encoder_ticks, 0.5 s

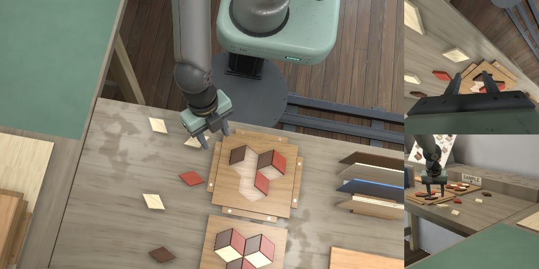R joints 67 23 54 136 5 20 -66, 425 -54 58, 27 27 -92, -69 72 0, 50. Torso joints 508. Camera 700 -30 990, -28 -6 -96, -19 98 0
2816,2306,2662,3592,2101,2270,1301,50,508

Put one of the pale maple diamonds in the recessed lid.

2957,2341,2602,3532,2088,2311,1247,50,508
